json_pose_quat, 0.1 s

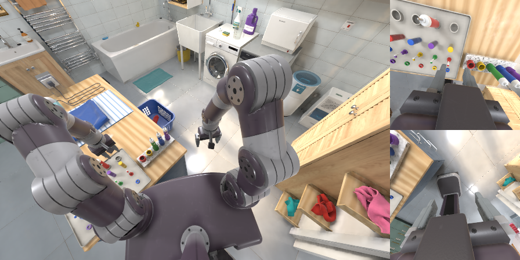R 318 -145 271, 0 0 -100, 0 -100 0, 94. L 386 363 218, -1 -1 -100, 59 -80 0, 42. Base. Camera 10 -14 896, 53 -11 -84, -21 -98 0
{"right": {"position": [0.318, -0.145, 0.271], "rotation": [0.000, -1.000, 0.000, 0.001], "gripper": 0.094}, "left": {"position": [0.386, 0.363, 0.218], "rotation": [0.003, 0.950, 0.312, -0.004], "gripper": 0.042}, "base": [0.000, 0.000, 0.000]}

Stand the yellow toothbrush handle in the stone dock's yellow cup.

{"right": {"position": [0.319, -0.145, 0.271]}, "left": {"position": [0.366, 0.417, 0.212], "rotation": [-0.002, 0.950, 0.313, -0.004]}}
